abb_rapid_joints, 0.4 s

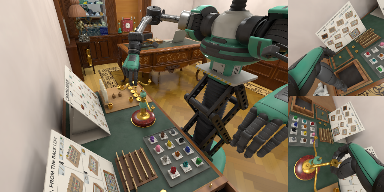R joints 105 46 -112 102 98 -39 -4, 504 -84 242, 1 -1 -100, 57 82 -1, 21, tips 15 30 124, 24 65 125, 5 66 125, -10 43 56, -22 42 51. L joints 121 107 -109 123 77 -67 18, 395 430 314, 0 1 -100, -100 0 0, 96, tips 15 12 123, 21 -106 124, 4 -106 125, -13 -107 122, -28 -104 102. Torso joints 338. Base. Camera 734 544 579, -34 -77 -53, -91 41 0
T_ROB_R: MoveAbsJ [104.9,46.4,-112.3,101.8,97.5,-38.8,-3.5], vmax, fine, tool0;
T_ROB_R: g_MoveTo 20.6;
T_ROB_R: Set_thumb [15.2,29.7,123.7];
T_ROB_R: Set_index [24.3,65.0,125.0];
T_ROB_R: Set_middle [5.1,65.7,124.8];
T_ROB_R: Set_ring [-9.8,43.1,55.7];
T_ROB_R: Set_little [-21.8,41.5,50.9];
T_ROB_L: MoveAbsJ [121.0,107.1,-108.6,122.9,76.6,-66.7,17.9], vmax, fine, tool0;
T_ROB_L: g_MoveTo 96.0;
T_ROB_L: Set_thumb [15.1,12.0,123.1];
T_ROB_L: Set_index [21.1,-105.7,124.2];
T_ROB_L: Set_middle [4.0,-106.2,125.3];
T_ROB_L: Set_ring [-12.5,-106.9,121.5];
T_ROB_L: Set_little [-28.1,-104.4,102.2];
Set_torso [337.5];
Set_base [0.0,0.0,0.0];

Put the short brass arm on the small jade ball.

T_ROB_R: MoveAbsJ [104.4,46.3,-111.5,101.8,98.7,-39.2,-5.5], vmax, fine, tool0;
T_ROB_R: g_MoveTo 5.5;
T_ROB_R: Set_thumb [18.1,58.6,111.8];
T_ROB_R: Set_index [21.7,49.9,119.9];
T_ROB_R: Set_middle [5.2,50.9,118.8];
T_ROB_R: Set_ring [-9.9,43.4,55.6];
T_ROB_R: Set_little [-21.1,40.7,51.6];
T_ROB_L: MoveAbsJ [121.0,107.2,-108.6,122.9,76.7,-66.6,17.8], vmax, fine, tool0;
